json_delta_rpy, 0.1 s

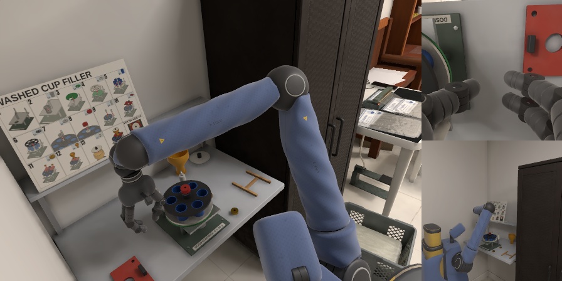R 523 144 154, 0 -3 -100, -3 100 -3, 27, tips 0 -25 176, 15 24 178, -15 24 178. Base. Camera -143 290 838, 71 -45 -54, -58 -81 -10

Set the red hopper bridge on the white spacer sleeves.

{"arm": {"position": {"x": -11.4, "y": 16.1, "z": -14.1}, "rotation": {"roll": 0.3, "pitch": -0.1, "yaw": 0.9}}}
